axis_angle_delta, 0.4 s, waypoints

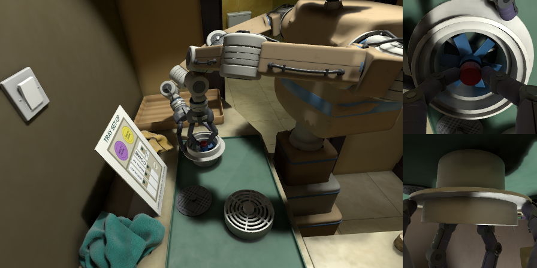R 436 12 73, -40 69 -60, -87 -50 0, 124, tips 0 -71 146, 0 70 147. L 418 42 83, 0 1 -100, -100 8 0, 20, tips 0 19 145, 0 -17 146. Base. Camera 408 677 597, 2 -80 -60, -99 5 -10

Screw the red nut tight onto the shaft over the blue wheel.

right position: 0.0 0.0 -0.2; rotation: -0.73 0.10 -0.67 0.5; gripper: 12.4; thumb: 0.0 0.0 0.1; index: 0.0 0.0 0.0
left position: -0.1 0.1 -0.2; rotation: 0.00 0.00 -1.00 47.9; gripper: 0.6; thumb: 0.0 -1.5 -0.6; index: 0.0 2.2 -1.0
base: 0.0 0.0 0.0
